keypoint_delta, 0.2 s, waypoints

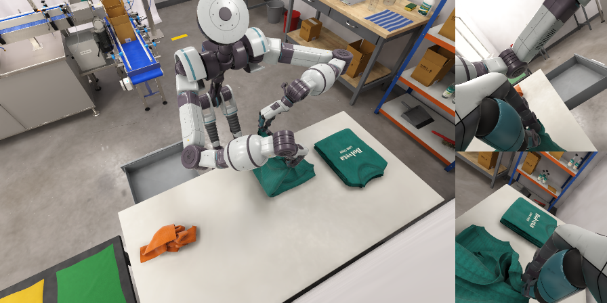R 251 983 635, -9 99 -4, 89 10 44, 0, tips 23 49 154, 31 67 155, 11 64 156. L 144 983 864, -18 98 -9, 88 20 44, 0, tips 21 -48 154, 30 -65 155, 7 -61 153. Base. Camera 2094, -4 81 59, 100 5 0

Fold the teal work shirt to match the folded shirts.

R524519512494499497494500497t504539481i498473487m496485491 L527521513493500498485495494t505463483i498524488m500509495 B500500500
